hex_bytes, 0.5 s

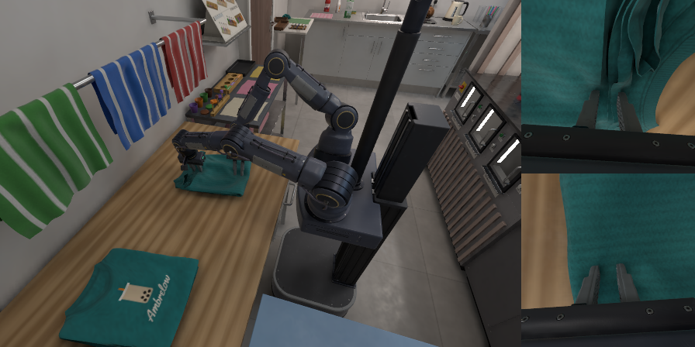R -106 806 842, -6 93 -37, -99 0 16, 22. L -311 804 867, 4 97 26, -99 0 16, 24. Base. Camera 1650, 0 69 72, 100 0 0

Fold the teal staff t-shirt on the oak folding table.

7DF7F983880A7F57D4CC38217F58397F48007D8C85800800800
